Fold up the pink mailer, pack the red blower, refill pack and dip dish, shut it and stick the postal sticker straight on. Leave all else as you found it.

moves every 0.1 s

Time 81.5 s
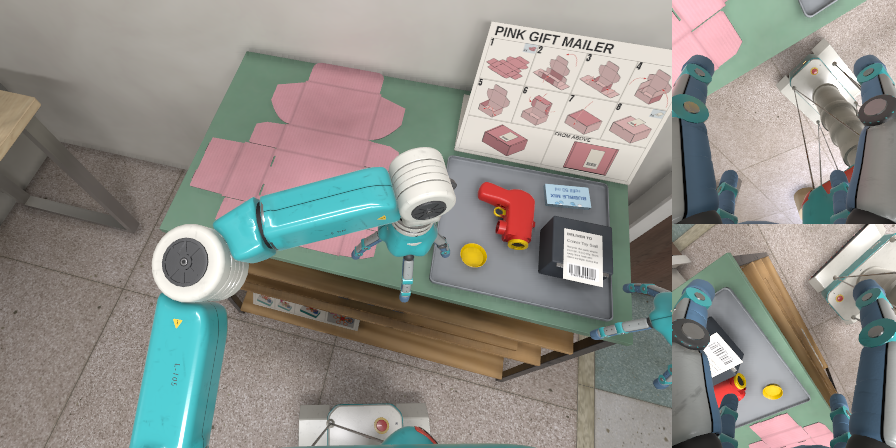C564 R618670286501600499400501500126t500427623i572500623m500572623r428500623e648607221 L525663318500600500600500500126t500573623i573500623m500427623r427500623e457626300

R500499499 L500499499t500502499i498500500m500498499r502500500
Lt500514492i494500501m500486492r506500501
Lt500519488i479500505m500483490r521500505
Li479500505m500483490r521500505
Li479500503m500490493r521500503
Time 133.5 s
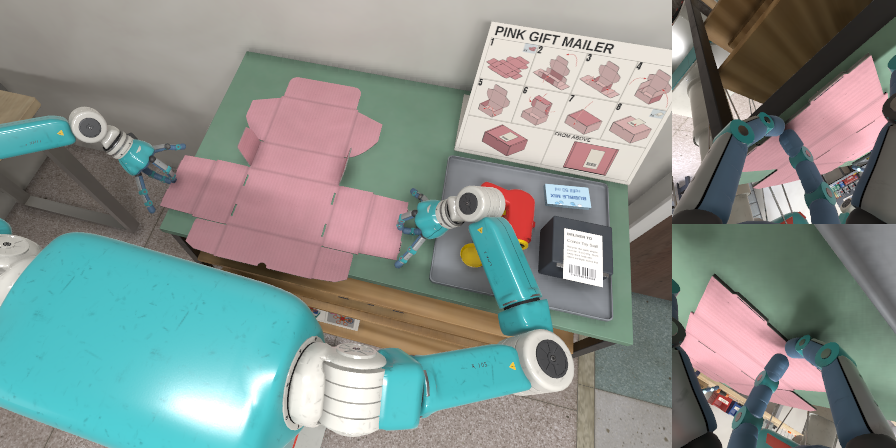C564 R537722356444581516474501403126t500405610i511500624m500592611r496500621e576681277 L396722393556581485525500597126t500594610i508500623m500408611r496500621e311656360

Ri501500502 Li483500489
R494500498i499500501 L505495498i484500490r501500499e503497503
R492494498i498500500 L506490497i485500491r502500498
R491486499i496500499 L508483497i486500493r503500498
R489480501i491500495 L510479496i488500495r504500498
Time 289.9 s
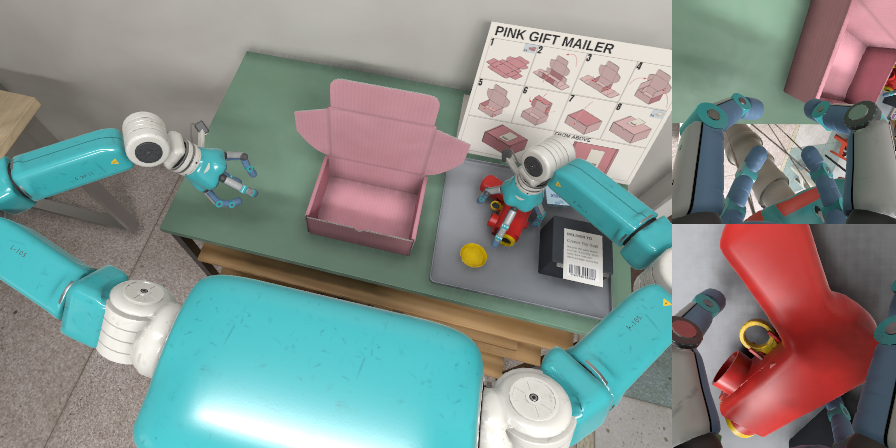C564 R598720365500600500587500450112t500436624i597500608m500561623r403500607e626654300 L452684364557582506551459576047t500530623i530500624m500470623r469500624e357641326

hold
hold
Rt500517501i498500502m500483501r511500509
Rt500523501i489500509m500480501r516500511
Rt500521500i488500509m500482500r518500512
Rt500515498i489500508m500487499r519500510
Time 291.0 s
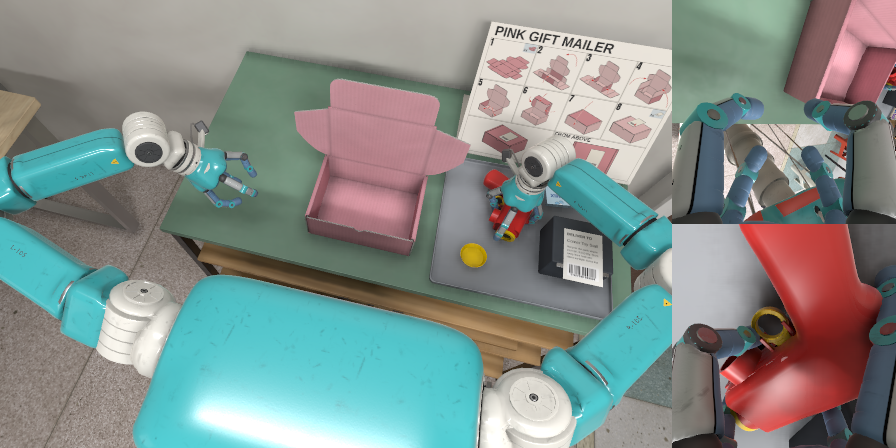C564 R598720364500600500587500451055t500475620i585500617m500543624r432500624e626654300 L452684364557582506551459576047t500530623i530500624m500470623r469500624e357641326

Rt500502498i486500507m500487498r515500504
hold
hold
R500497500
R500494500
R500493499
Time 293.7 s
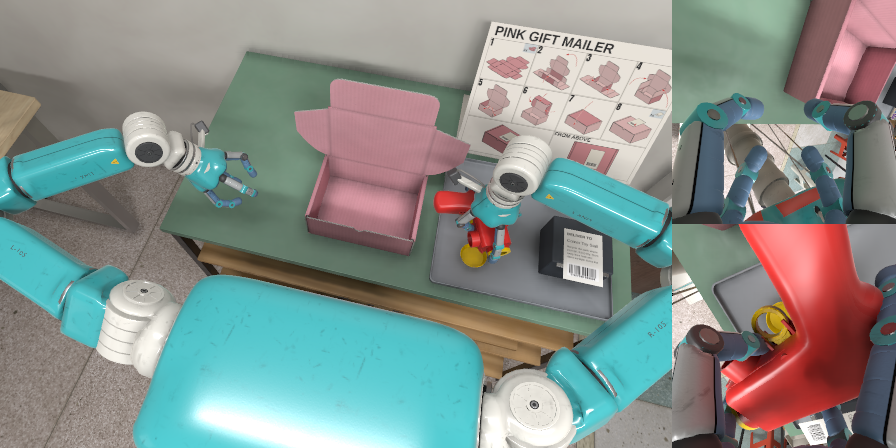C564 R570691342500600500599500515052t500478618i585500617m500543624r432500624e626640297 L452684364557582506551459576047t500530623i530500624m500470623r469500624e357641326

R453499515500474500500
R455499520500476500500
R455498523500478500500e464500537
R455498525500478500500
R456498525500478500500
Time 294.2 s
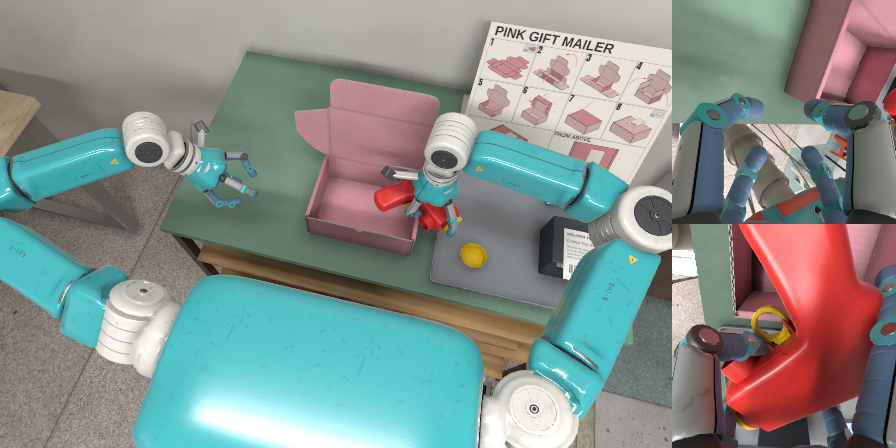C564 R545691354500600500582500558052t500478618i585500617m500543624r432500624e607641318 L452684364557582506551459576047t500530623i530500624m500470623r469500624e357641326

R457499524500478500500
R456498524501478500500
R456498524501478501500
R459498523500479501500
R475499514500487500500
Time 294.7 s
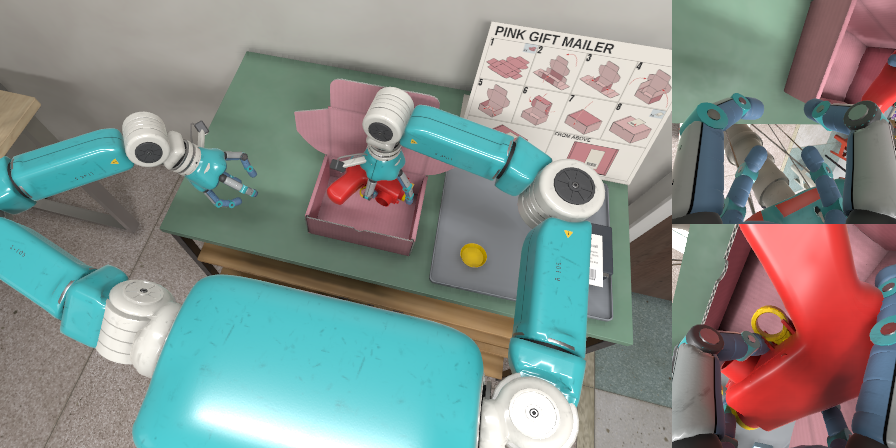C564 R520691368500600499549501587052t500478618i585500617m500543624r432500624e583642331 L452684364557582506551459576047t500530623i530500624m500470623r469500624e357641326

R491498504
hold
hold
R500519499
R500539499
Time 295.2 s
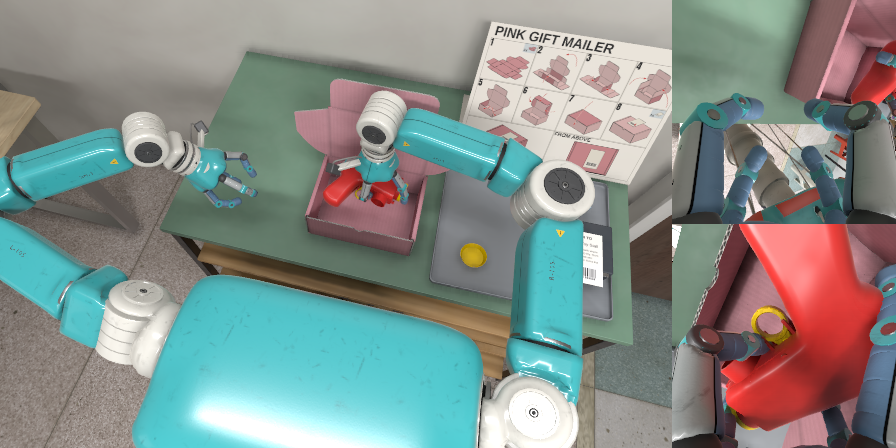C564 R519697368500600499548500588052t500478618i585500617m500543624r432500624e580644331 L452684364557582506551459576047t500530623i530500624m500470623r469500624e357641326

R501545499
R500541499
R499537499
R500531499501500501500
R500522499
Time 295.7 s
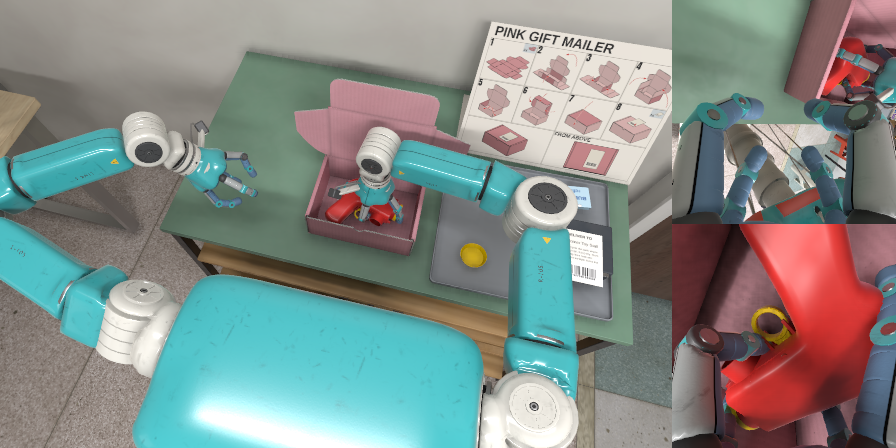C564 R519716368500600500548500588052t500478618i585500617m500543624r432500624e581656332 L452684364557582506551459576047t500530623i530500624m500470623r469500624e357641326

R500514499
hold
R500500500
hold
hold
Rt500491501i506500496m500510500r493500498
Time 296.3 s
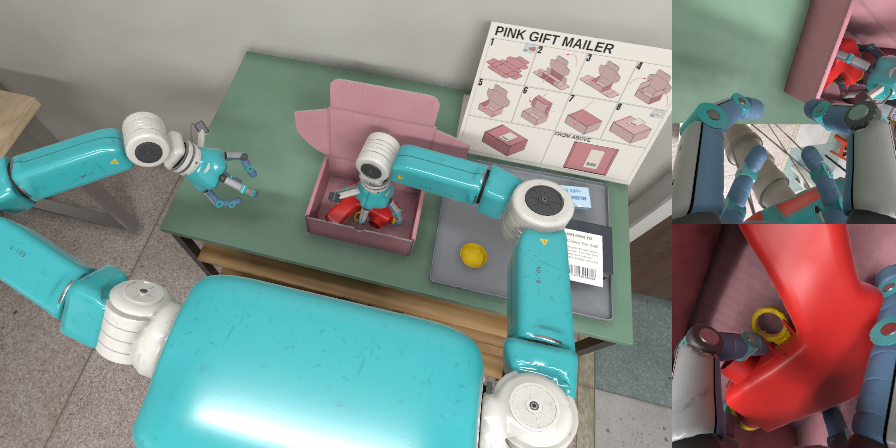C564 R519720368500600500548500588052t500478617i585500617m500543624r432500624e580658331 L452684364557582506551459576047t500530623i530500624m500470623r469500624e357641326

Rt500478502i515500489m500519499r490500497
Rt500475502i516500487m500521498r488500496
R500500499500500500500t500474499i511500490m500514498r490500495
Rt500482498i503500497m500501500r498500499
R500499499t500494500m500494501r502500501
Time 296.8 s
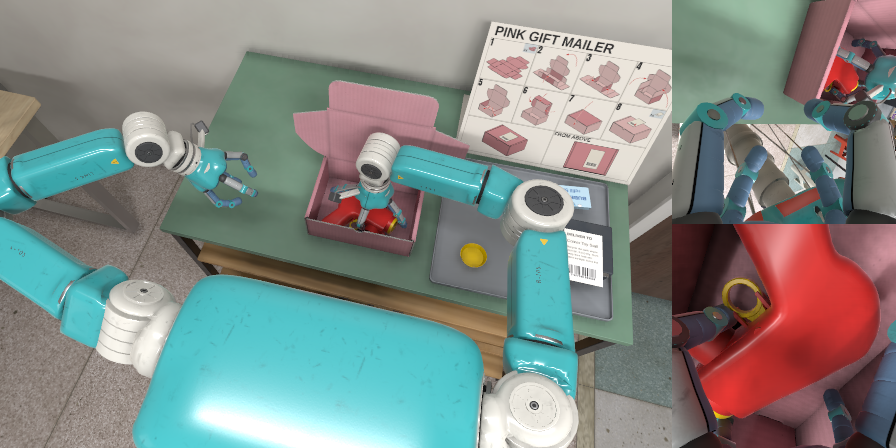C564 R520721368500600500548500588102t500446618i599500605m500561623r420500620e580658331 L452684364557582506551459576047t500530623i530500624m500470623r469500624e357641326

Ri498500501m500493501
Ri498500502m500495501r502500501
Rt500501500i499500501r503500501
Rr504500501
Rr504500501
hold
Rt500494502i495500504m500491499r504500501
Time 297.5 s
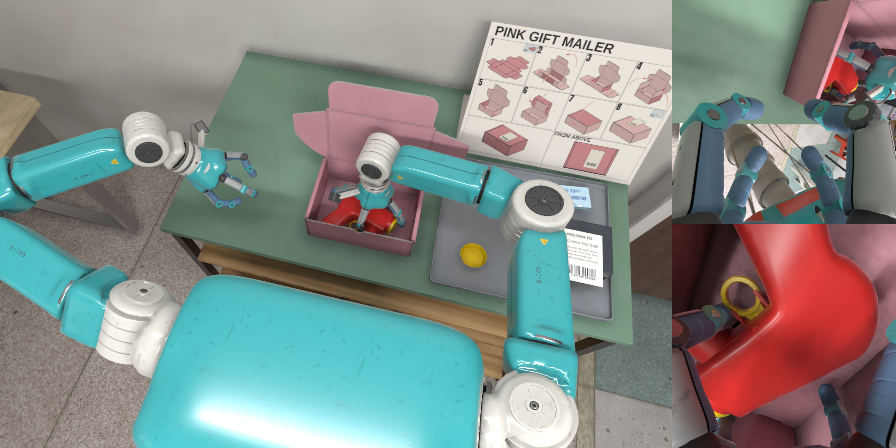C564 R520721368500600500548500588094t500447619i597500607m500555624r425500621e580658331 L452684364557582506551459576047t500530623i530500624m500470623r469500624e357641326

Rt500511505i494500505m500490499r503500502
Rm500491499
Rr501500501
Rr501500501
hold
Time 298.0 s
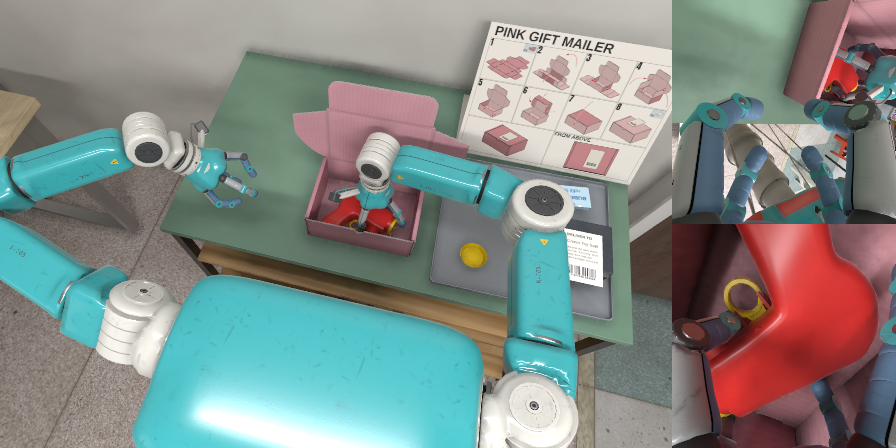C564 R520720368500600500548500588077t500455624i592500612m500545623r423500621e580658331 L452684364557582506551459576047t500530623i530500624m500470623r469500624e357641326

hold
hold
hold
hold
Rt500520499i503500498r490500494
Rt500521499r484500489
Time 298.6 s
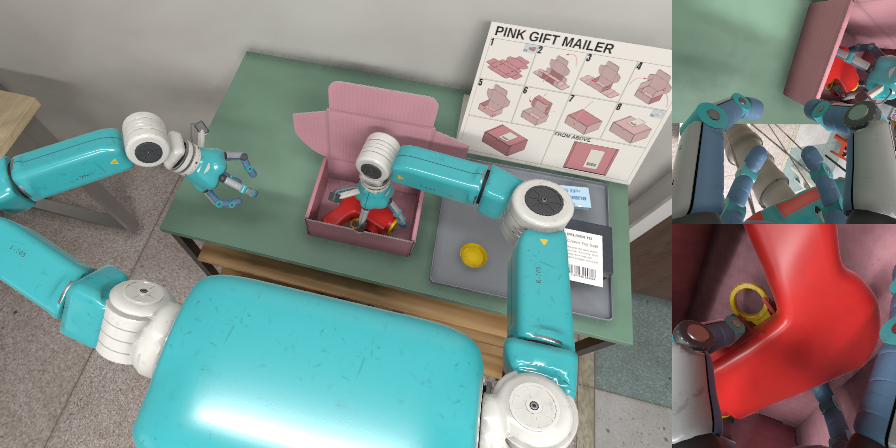C564 R520720368500600500548500588069t500463624i593500611m500545623r416500618e580658331 L452684364557582506551459576047t500530623i530500624m500470623r469500624e357641326

Rr483500488
Rr487500489
Rr495500496
Rt500502499r504500503
Rr506500505
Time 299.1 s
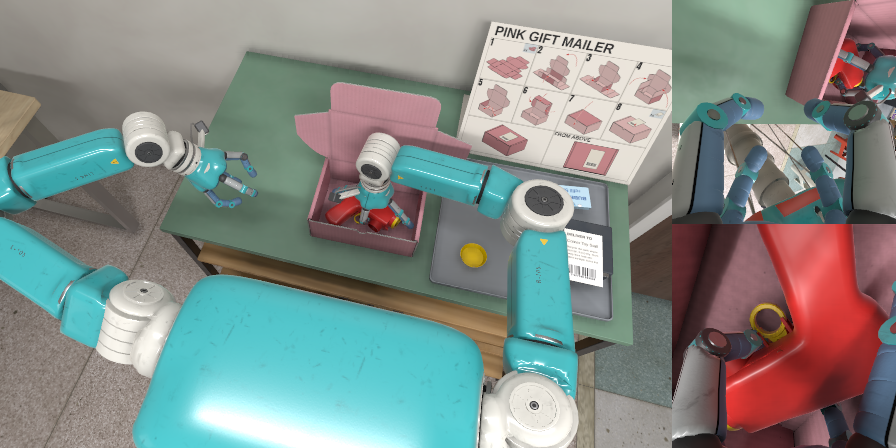C564 R520721368500600500548500588056t500475623i595500610m500545623r404500609e580658331 L452684364557582506551459576047t500530623i530500624m500470623r469500624e357641326

Rr508500506
Rr506500504
hold
hold
Ri489500508r510500506
Ri482500512r513500507
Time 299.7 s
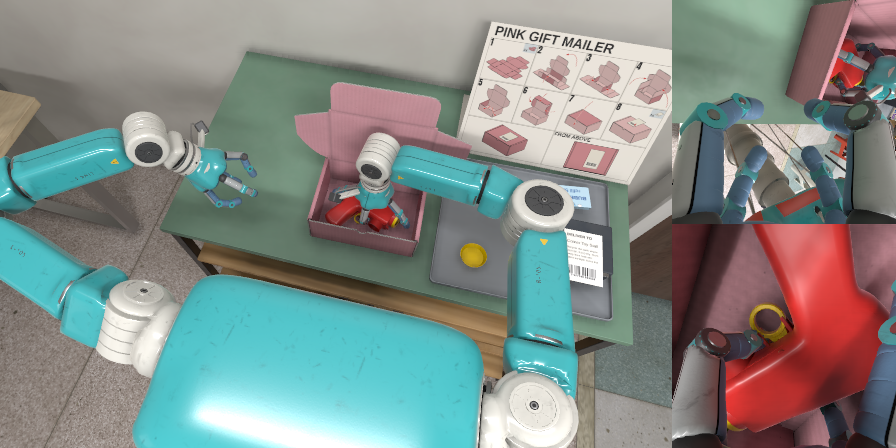C564 R520721368500600500548500588056t500476623i593500611m500545623r414500616e580658331 L452684364557582506551459576047t500530623i530500624m500470623r469500624e357641326

Ri486500509
Ri489500506r509500504
Ri493500503r509500503
Ri492500503r509500503
Ri491500504r509500503
Ri489500504r511500503
Ri486500505r512500503
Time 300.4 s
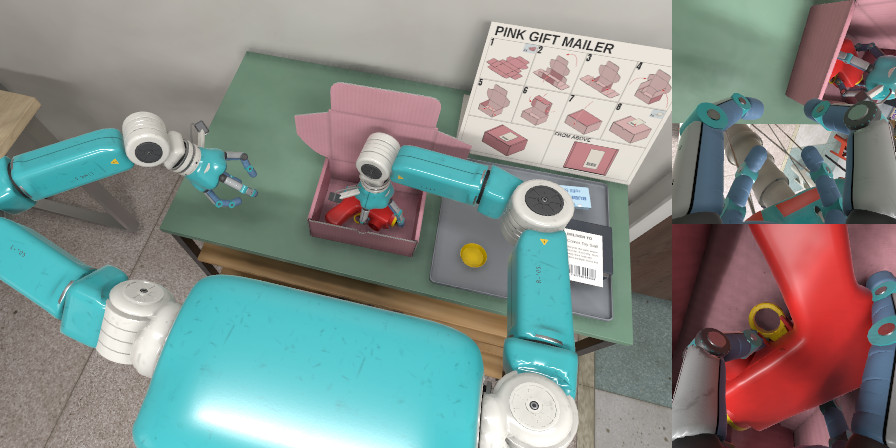C564 R520721368500600500548500588056t500475623i580500619m500545623r428500621e580658331 L452684364557582506551459576047t500530623i530500624m500470623r469500624e357641326

hold
hold
Rt500479500r512500503
Rt500468501r515500503
Rt500468500r514500503
Rt500468495i485500506r511500503
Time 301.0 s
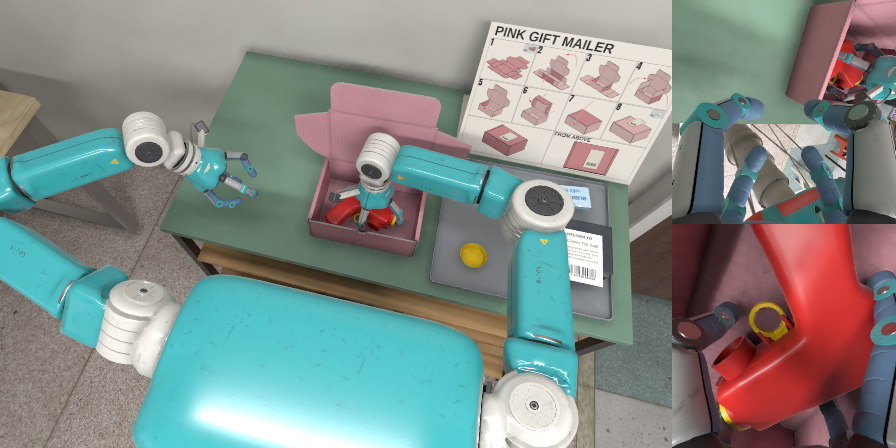C564 R520721368500600500548500588087t500445624i580500619m500545623r432500622e580658331 L452684364557582506551459576047t500530623i530500624m500470623r469500624e357641326

Rt500486497i484500506
Rt500499500
Rt500508502
hold
hold
hold
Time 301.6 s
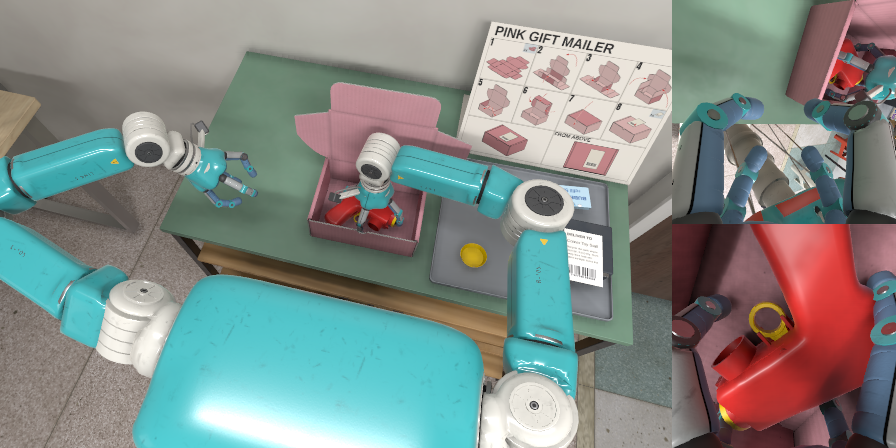C564 R520721368500600500548500588091t500441623i580500619m500545623r431500622e580658331 L452684364557582506551459576047t500530623i530500624m500470623r469500624e357641326

Rt500501500i512500492m500510500r488500496
Ri516500489r483500492
Rt500501500i516500489r482500491
Rr488500494
Rr498500500
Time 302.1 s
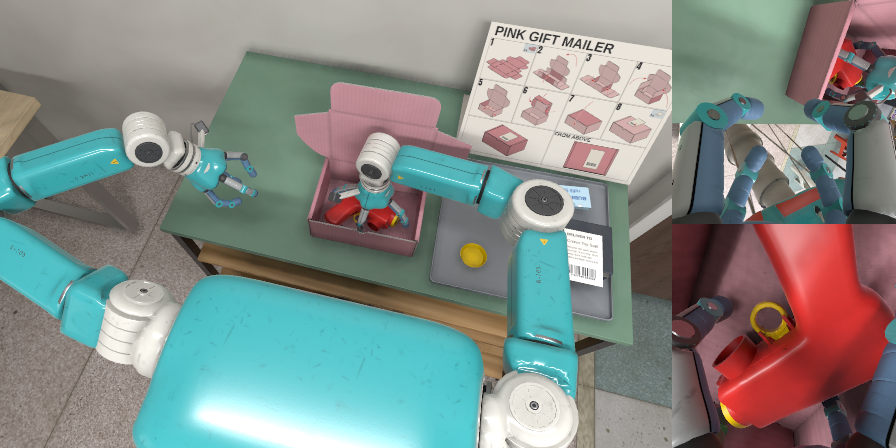C564 R520721368500600500548500588099t500442623i595500609m500554623r414500614e580658331 L452684364557582506551459576047t500530623i530500624m500470623r469500624e357641326

Ri500500501r502500503
Ri498500501
Ri498500502
Ri498500501
hold
hold
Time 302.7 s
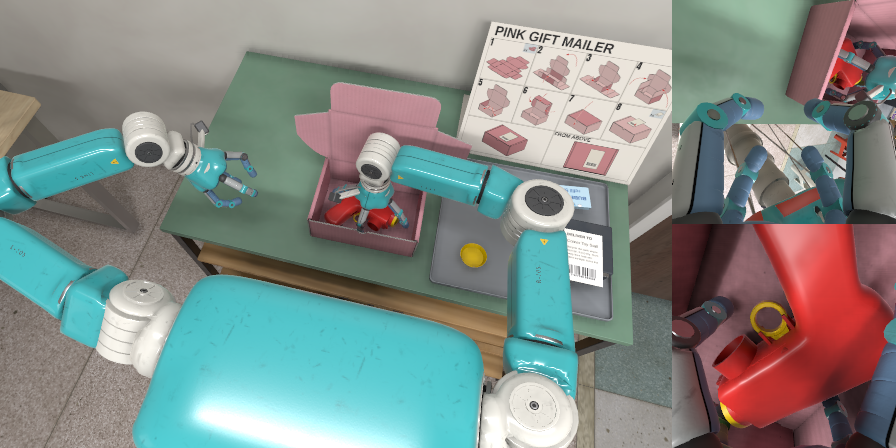C564 R520721368500600500548500588099t500443623i594500610m500555623r416500617e580658331 L452684364557582506551459576047t500530623i530500624m500470623r469500624e357641326

R500477499t500504500i470500513m500499500r520500506
R500455499i467500513r524500506
R499441494i470500510r521500505
R502440489i481500503r515500501
R523454486500503499500t500504500i492500502m500493500r506500501
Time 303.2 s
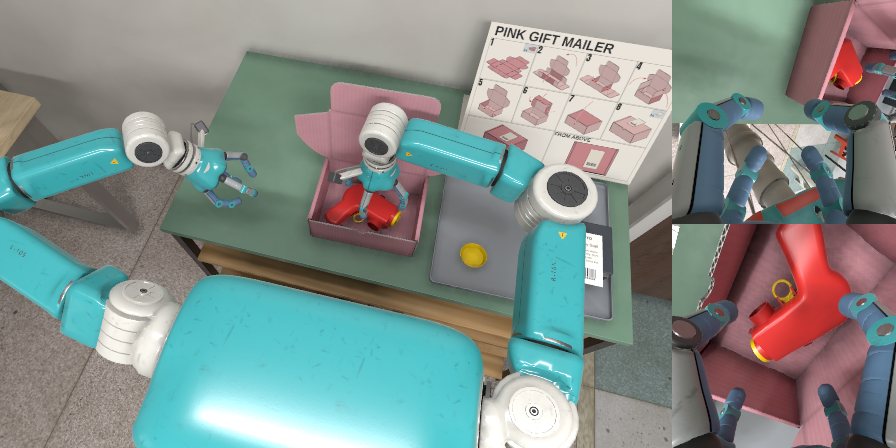C564 R520698366500600500548500588094t500446623i561500623m500554623r440500623e583646331 L452684364557582506551459576047t500530623i530500624m500470623r469500624e357641326

R545472483500505499500t500514500i482500502m500479499r518500502
R558485483500505500500t500498500i498500500m500499500r502500500
R563490485499505500500t500504500i483500499m500489499r517500499
R563492486499506500500t500492500i503500499m500512500r497500499
R563493487500506500500
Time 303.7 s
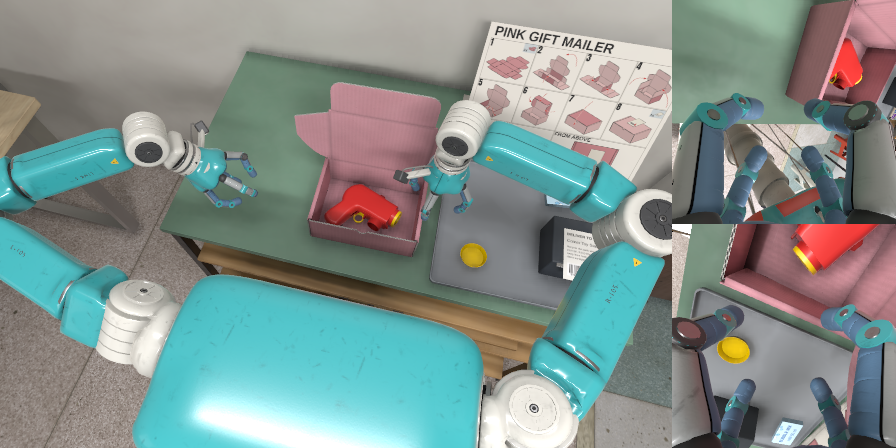C564 R554689358500600500558500582083t500450623i547500623m500546623r452500624e608641317 L452684364557582506551459576047t500530623i530500624m500470623r469500624e357641326

R565494487500506500500i508500500
R565494489500506500500
R565497495500506500500
R565502501499506500500
R564507508499507500500
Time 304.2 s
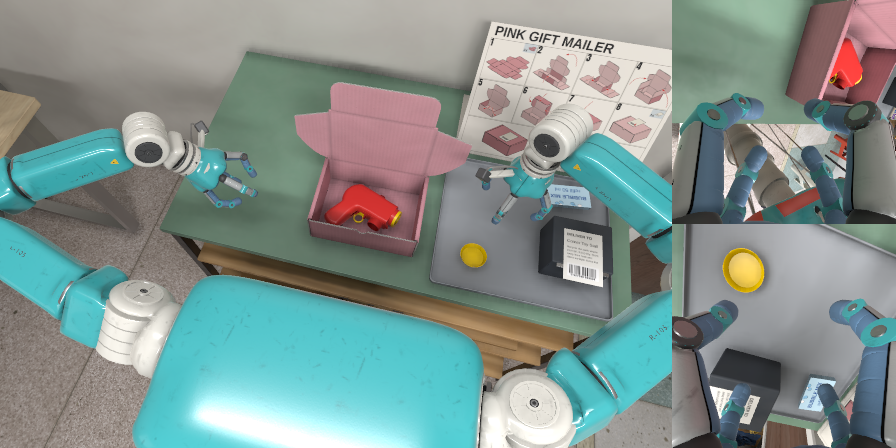C564 R590688355499600500567501574094t500446623i553500623m500554623r447500623e627641296 L452684364557582506551459576047t500530623i530500624m500470623r469500624e357641326

R561512514500507499500e509503484
R558516521501506499500e503506496
R556518526501506500500e498509507
R554521529500506500500
R551522530500506499500
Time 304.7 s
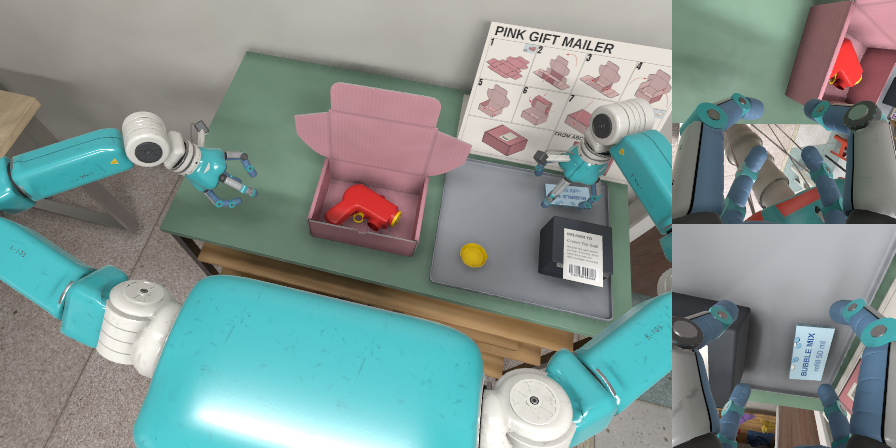C564 R621699368499600499575501566094t500446623i553500623m500554623r447500623e628645295 L452684364557582506551459576047t500530623i530500624m500470623r469500624e357641326

R545520528500505499500
R539517525501504499500
R533514521501503499500
R518507512501502499500
R504501504
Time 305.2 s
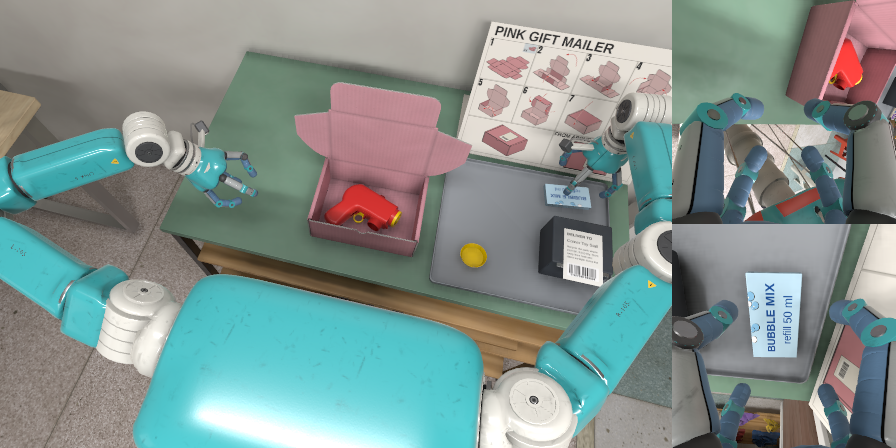C564 R638707378500600500579500561094t500446623i553500623m500554623r447500623e619651308 L452684364557582506551459576047t500530623i530500624m500470623r469500624e357641326

R499498500
hold
R499503499
R497520495500501500500
R495534491
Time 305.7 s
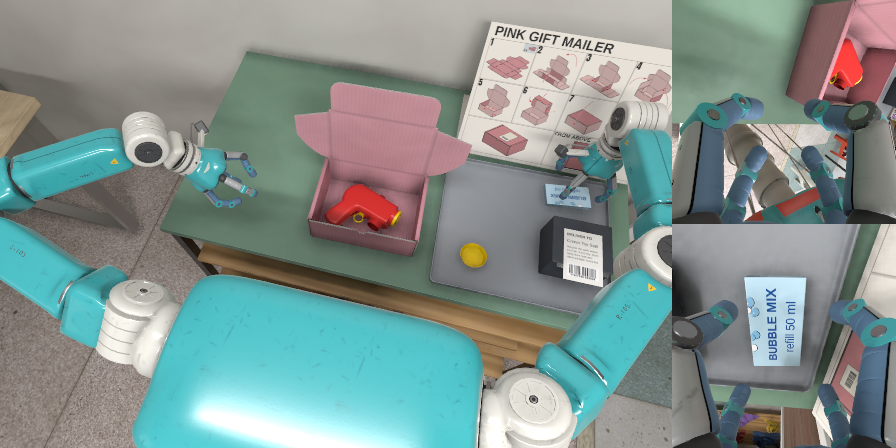C564 R637713377500600500580500561094t500446623i553500623m500554623r447500623e620653307 L452684364557582506551459576047t500530623i530500624m500470623r469500624e357641326

R496534493500501501500
R499524497
R499512500
hold
hold
hold
